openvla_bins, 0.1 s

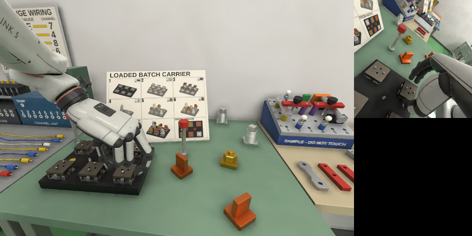R -142 126 448, 1 92 40, 100 2 -9, 61, tips 21 25 177, 34 108 178, 9 108 178, -14 58 90, -30 56 81. Base. Camera 1180, -1 -92 -40

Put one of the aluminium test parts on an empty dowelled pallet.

138 119 125 130 127 126 115 128 128 128 128 128 128 128 128 128 128 128 129 128 128 128 128 128 128
